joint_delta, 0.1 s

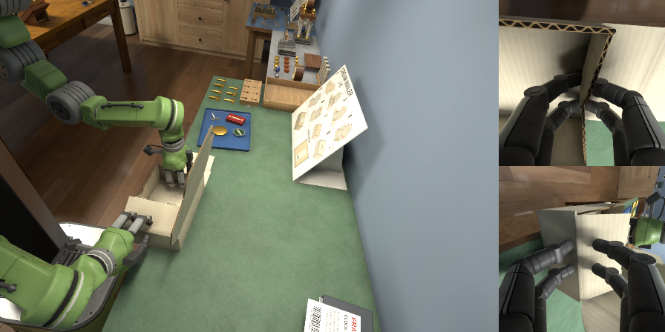R joints 18 -12 53 61 109 -138 -36, 485 -117 902, 6 82 -57, 4 56 83, 23, tips 18 -18 146, 18 21 146, -18 21 146, -18 -18 146. L joints -13 -7 54 61 45 -129 -33, 521 104 841, 9 0 -100, 2 100 0, 0, tips 18 6 145, 18 -5 145, -18 -3 145, -18 8 144. Torso joints 702. Base. Camera 716 -443 1495, 1 71 -70, 99 10 12

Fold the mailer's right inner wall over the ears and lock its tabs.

R489497496512467509497477t500508497i500484495m500488496r500513495 L497483501523488513494500t501470480i500543464m500542465r500459469 B500500500
